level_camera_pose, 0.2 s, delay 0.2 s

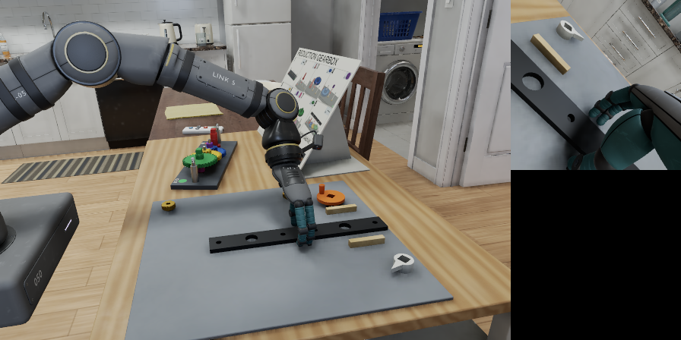R 61 345 546, 0 100 0, 16 0 -99, 50, tips 13 8 104, 20 71 105, 5 70 105. Base. Camera 363, -2 39 92, 100 4 0
R515586387500600500516500401050t500500500i500500500m500500500 B500500500

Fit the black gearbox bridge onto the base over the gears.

R515586387500600500516500401037t500507500i500492500m500492500
